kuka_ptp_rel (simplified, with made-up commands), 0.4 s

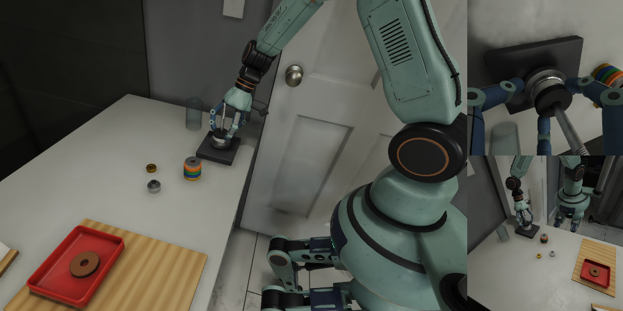R joints 34 26 109 43 43 -122, 417 -189 71, 22 30 -93, 55 75 37, 58, tips 0 -38 146, 32 17 146, -33 17 146. Torso joints 159. Base. Camera 282 487 521, 11 -78 -62, -96 -23 13

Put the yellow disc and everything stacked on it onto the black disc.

PTP_REL {A1 0.02, A2 -0.25, A3 0.03, A4 -0.16, A5 0.16, A6 0.19}
GRIP(66.5)
SET_index({index_x -0.4, index_y 0.2, index_z -0.1})
SET_middle({middle_x 0.0, middle_y 1.3, middle_z 0.8})
